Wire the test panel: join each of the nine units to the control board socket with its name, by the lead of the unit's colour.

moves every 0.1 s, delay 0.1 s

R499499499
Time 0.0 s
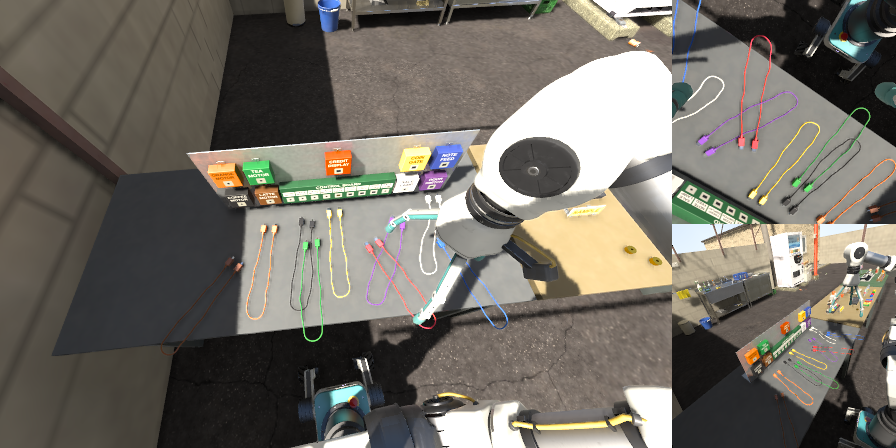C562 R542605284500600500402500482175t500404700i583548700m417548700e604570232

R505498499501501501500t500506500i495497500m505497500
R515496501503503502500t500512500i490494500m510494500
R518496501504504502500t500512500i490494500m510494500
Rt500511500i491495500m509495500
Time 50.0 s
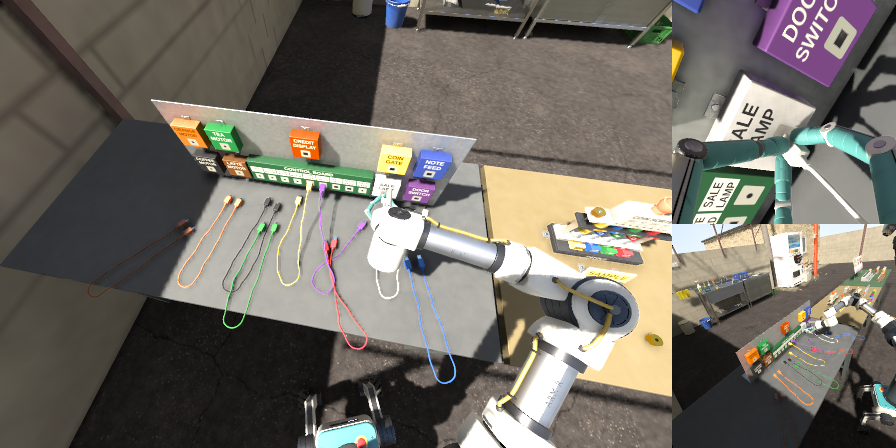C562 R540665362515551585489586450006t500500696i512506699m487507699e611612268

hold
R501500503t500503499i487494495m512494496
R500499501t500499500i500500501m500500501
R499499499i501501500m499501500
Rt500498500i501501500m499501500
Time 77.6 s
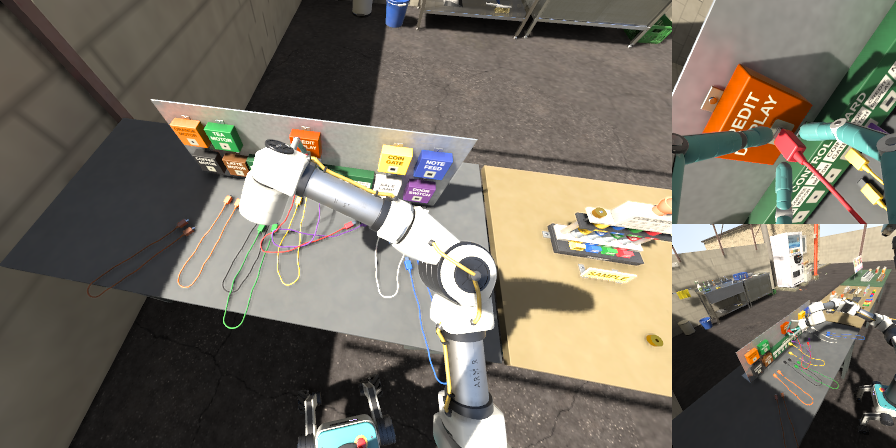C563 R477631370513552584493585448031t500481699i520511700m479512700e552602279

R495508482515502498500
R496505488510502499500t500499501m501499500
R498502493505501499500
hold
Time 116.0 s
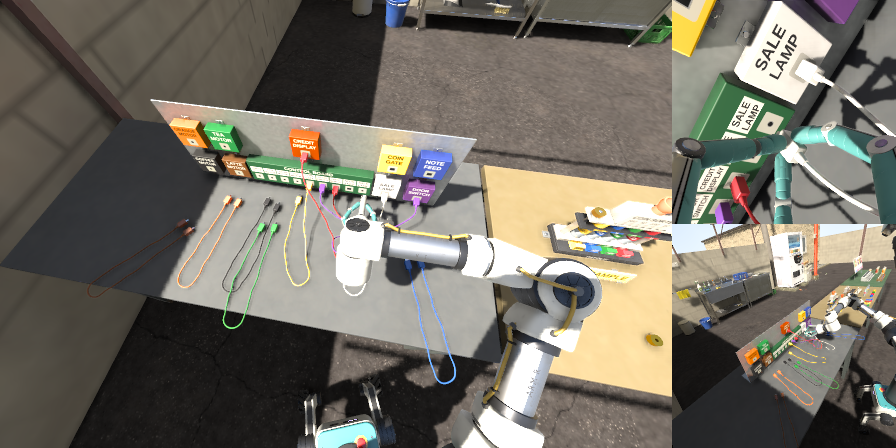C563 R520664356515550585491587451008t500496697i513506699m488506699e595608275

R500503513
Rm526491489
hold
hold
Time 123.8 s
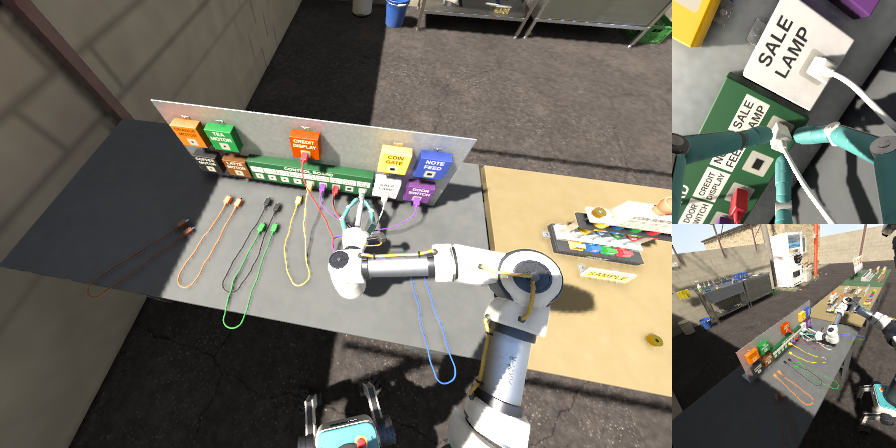C562 R521668360517518597497598482030t500478699i518511700m482510700e588614280

R498483488497498500500m501500500
R503475479494497500500e520484486
R511472469491496500500e530480478
R522478460489495500500
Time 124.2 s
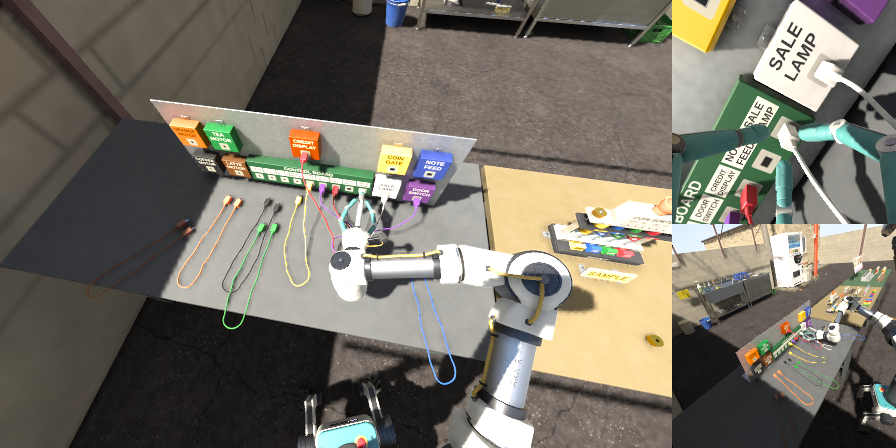C563 R521663356515522596497598478030t500478699i519511699m481511700e594609276

R532486453487494500500
R539494450487493500500e566500458
R541497450486493501500e567506453
R540498449486493501500e567519452
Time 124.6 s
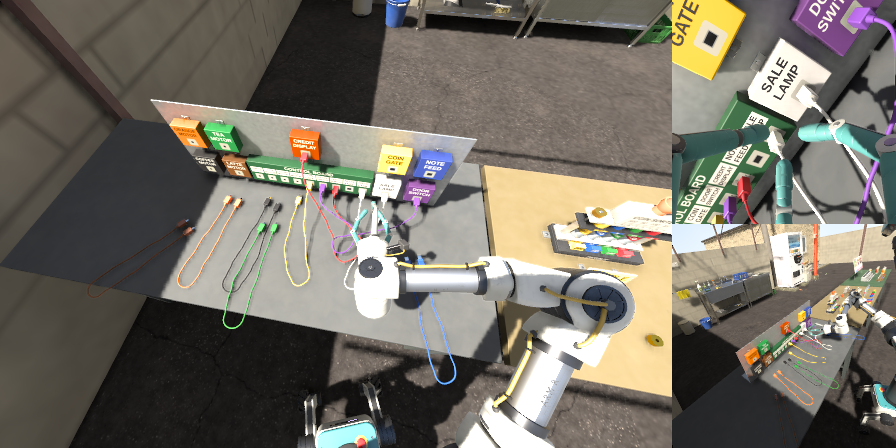C563 R531659341508536593499593464030t500478699i519511699m482511700e613607263

R540498450486493500500e566534451
R540499450486493500500e563546450
R541499450486493500500
R540500451486493500500e551549443
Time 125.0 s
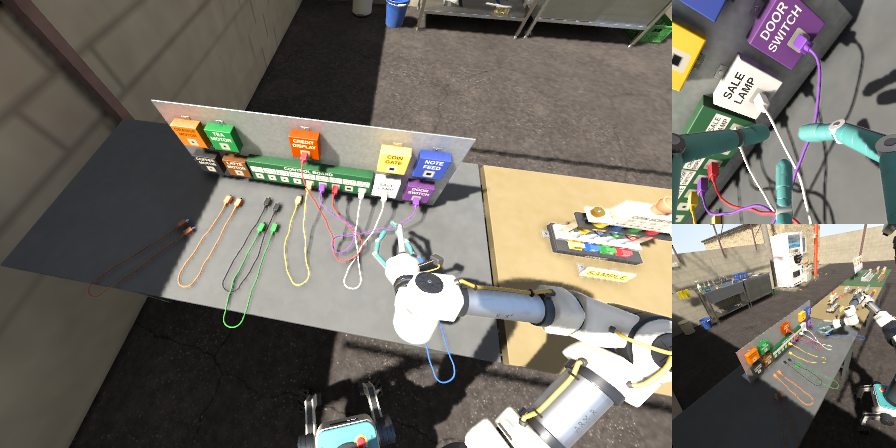C562 R544660324500550586503586450030t500478699i519511699m482511700e634619247

R539501452487493500500
R533511461488494500500
R525523472489494500500
R514531485490495500500
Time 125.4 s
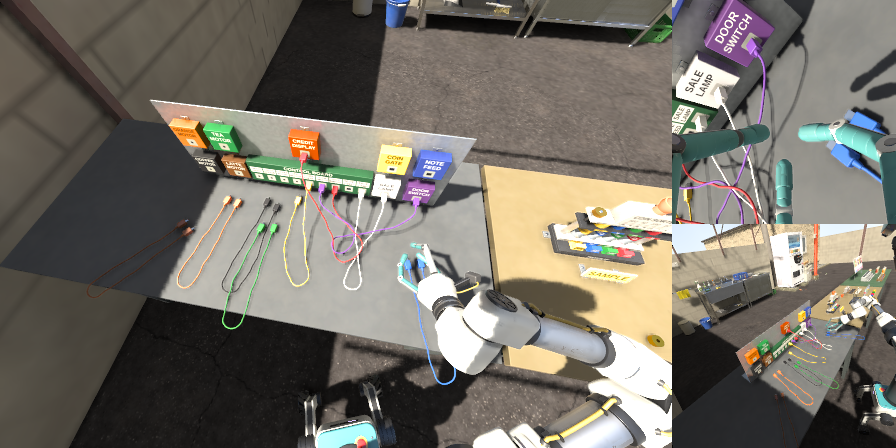C562 R556663308493562578507578438030t500478699i519511699m482511700e646633229

R506533494491496500500
R501527499493497500500
R499520501495498500500
R499511501
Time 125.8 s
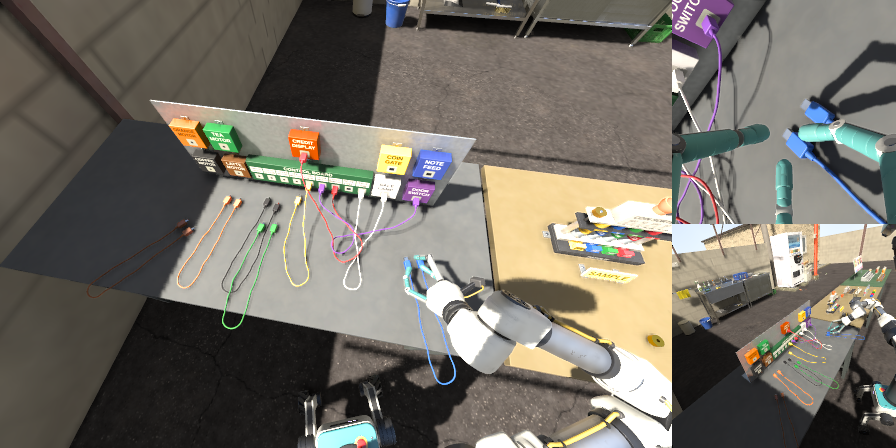C562 R559674306490570571510572431030t500478699i519511699m482511700e648638225

R499505500
hold
hold
hold
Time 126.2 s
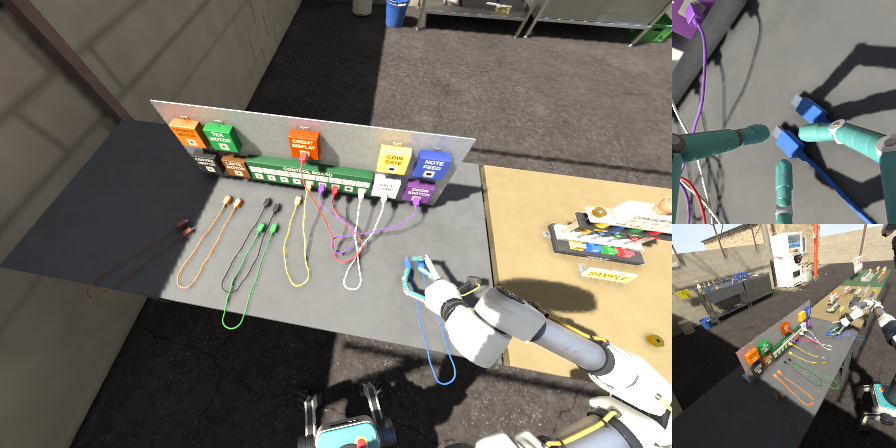C562 R559676306489571570510571430030t500478699i519511699m482511700e648638225

R495502503
R492505507
R491511509500501499500
R492514508
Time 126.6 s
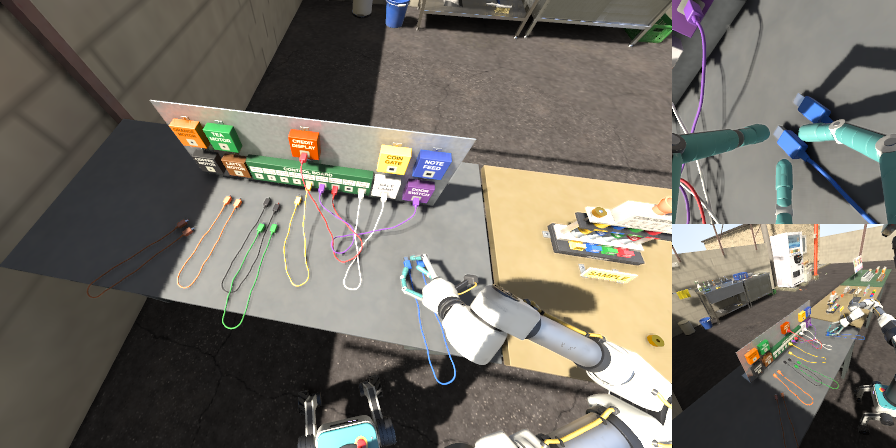C562 R557678308490571570510571430030t500478699i519511699m482511700e647637227

R495514505
R497511502
R498507500
hold
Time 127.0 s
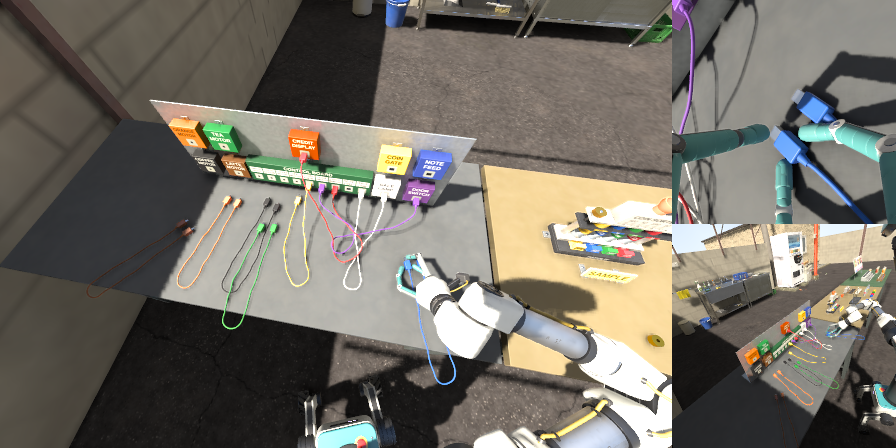C562 R556682310490571570510571430029t500478699i519510699m482509699e646637230

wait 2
Rm499503501
Ri500503501
Rt500505500i496500501m504500501
hold
Rt500505500i495500500m504499500
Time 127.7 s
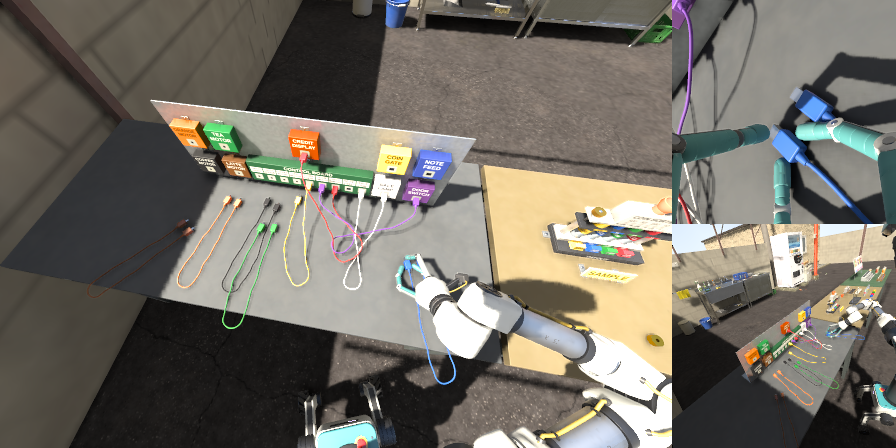C562 R556683310490571570510571430027t500480699i518508699m483508699e646637230

Rt500505500i495499500m505499500
R500499499t500505500i495499500m505499500
Rt500505500i500502500m500502500
Rt500505500
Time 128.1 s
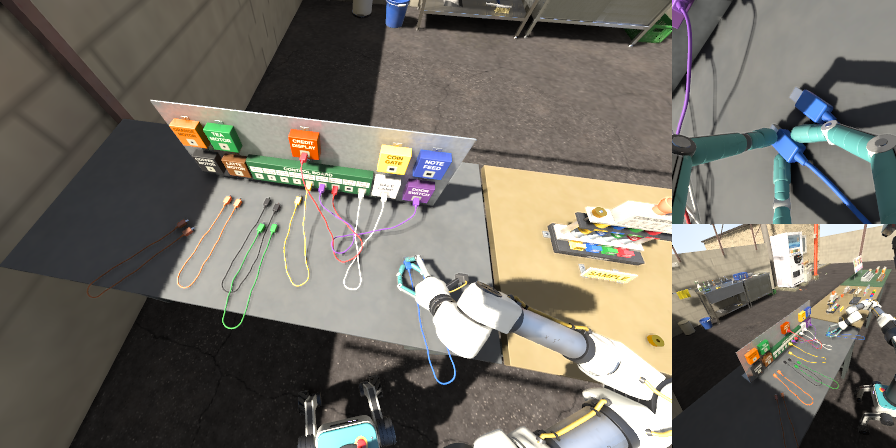C562 R556683310490571570510571430015t500488699i514506700m486505700e646637230

Rt500505500
Rt500503499i493498498m507498498
Rt500505498i488495497m512495497
hold
Rt500507497i488495496m512494496
Rt500508497i487495496m514494496
Rt500508497i485494495m515494495
Rt500508497i484493494m517493494
Rt500509497i482492494m518493493
R499494499t500510496i481492493m520492492
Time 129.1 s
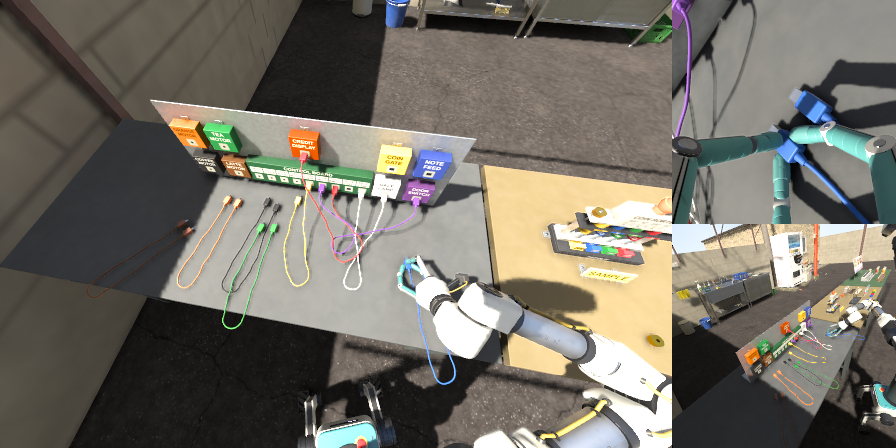C562 R556683310490571570510571430011t500492698i513505699m487505700e647637229

R499485499t500511496i480491492m521491491
R498472499500501500500t500511496i478491491m523491491
R497457499501503500500i476490490m525490490e496486507
R490451505502506500500t500511496i475490489m526489489e488475518
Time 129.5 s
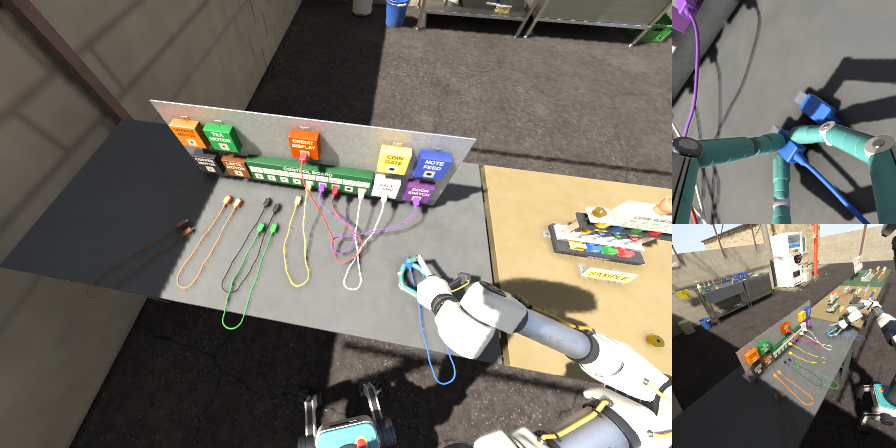C562 R556677309491571570510571430009t500494697i513505699m487505699e646635231

R479451515503507500500e477465535
R465462527503508500500i474490489m526490489e465458549
R454477537504508500500e454459557
R448488542504508500500
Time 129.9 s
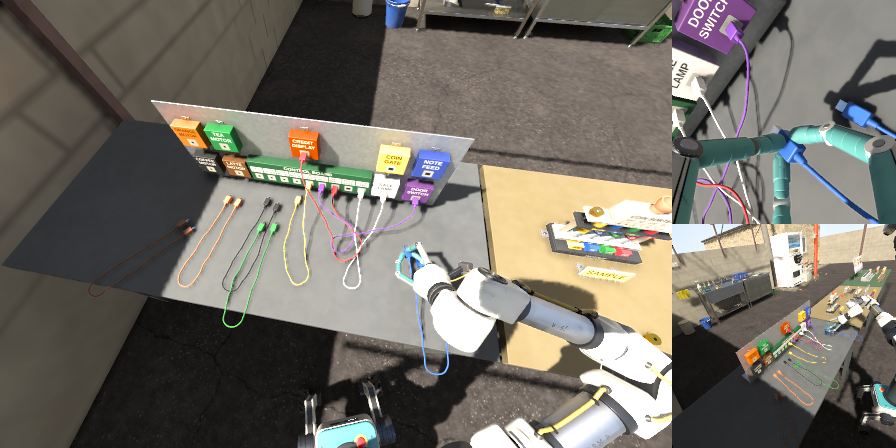C562 R549664316496569572504572431009t500495697i513505699m488505699e635622246

R445495543504508500500
R445498544504508500500
R445498544504508500500e436481549
R445498544504508500500t500510497i473491489m527491489e435484543
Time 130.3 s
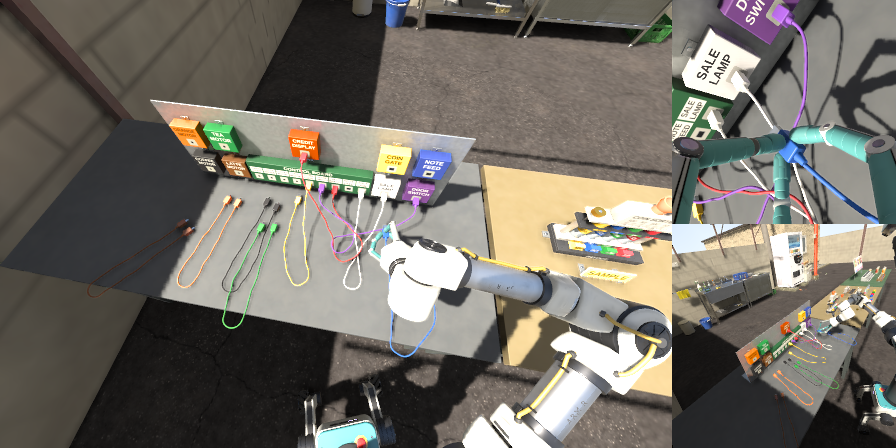C562 R532661331503566575498575434009t500495697i513505699m488505699e614612264

R446498544504508500500
R449499543504508500500t500509497i474492489
R454500541504507500500
R465502538503505500500m526492489
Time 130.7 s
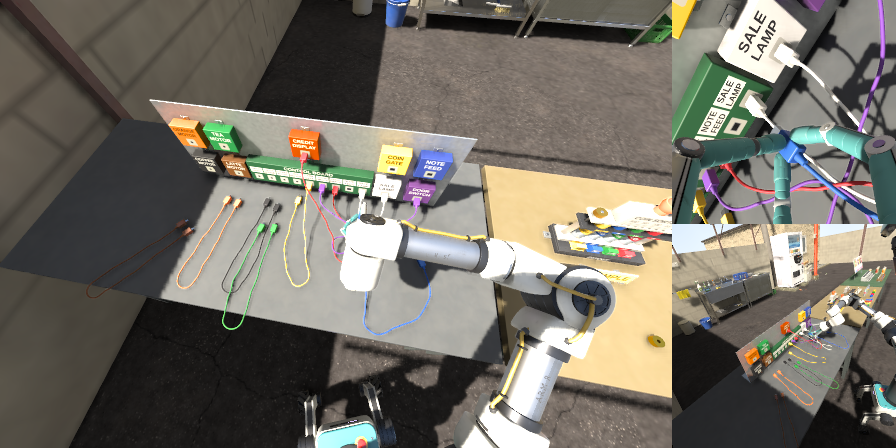C563 R515660345511563577492577437009t500495697i513506699m488505699e592608275

R478506535
R490509531
R498509525e494508505
R501506516t500508497i473493489m527492489e497506503
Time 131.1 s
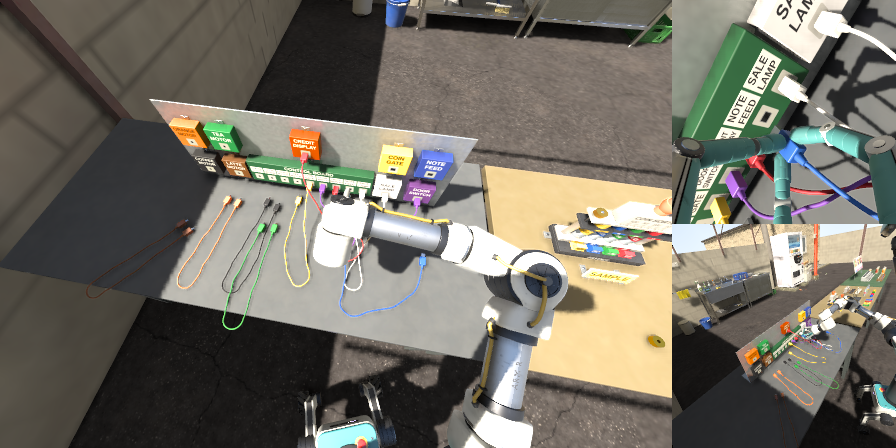C563 R509663357514562577489578439009t500495697i513506699m488506699e585610279

R501502508
hold
hold
hold
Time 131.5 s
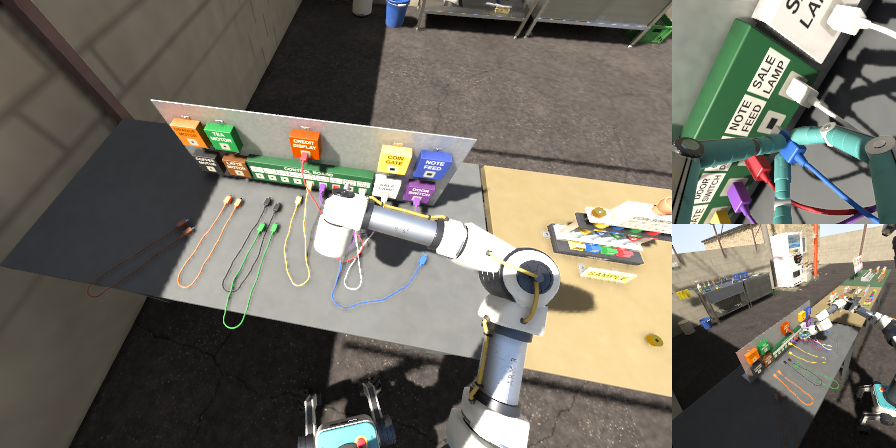C562 R509665361513562577490578439009t500495697i512506699m488506699e584611280

Rm528493489
Rt500507498
R500499501499500500500
R500500503498499499500
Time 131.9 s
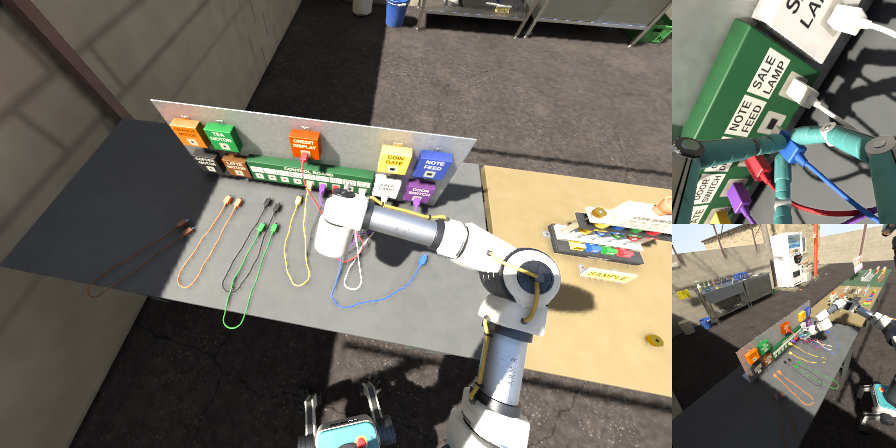C563 R509665361513562577490579439009t500495697i513506699m488506699e585611280

R501500504t500506498
R501500505
R501499505i472493489
R501498505m528493488
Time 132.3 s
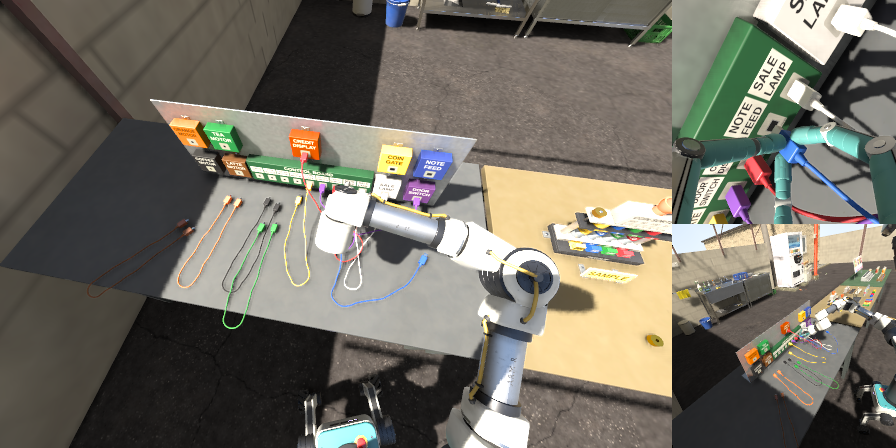C563 R509665363513563576491577437009t500495698i513506699m488506699e585612280

R500499505
R500499505t500505498
R501499505i472493488
R502499506
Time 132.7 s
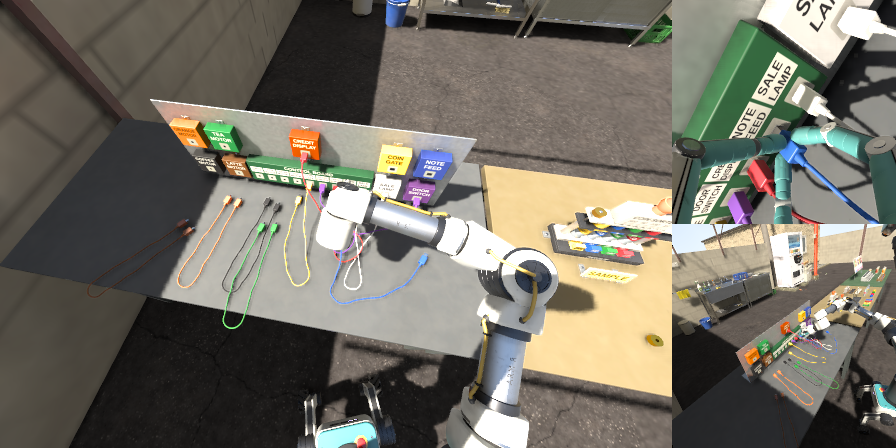C562 R510665365513563576491577437009t500496697i512507699m488507699e584612280

R502499506
R502499507t500503499i472493488m529492488
R502499507
R502500508t500502500
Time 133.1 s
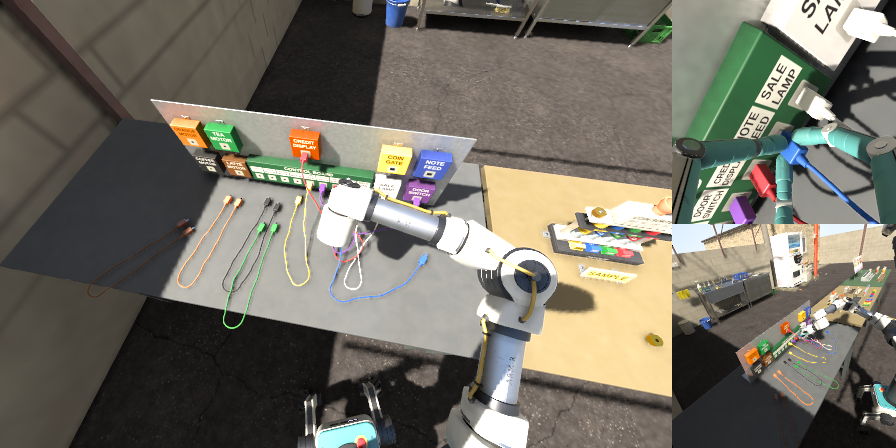C562 R510665366513563576491577437009t500497697i512508699m488508699e585613281

R503500507
Rm529491488
R503500505501501500500
R502500505
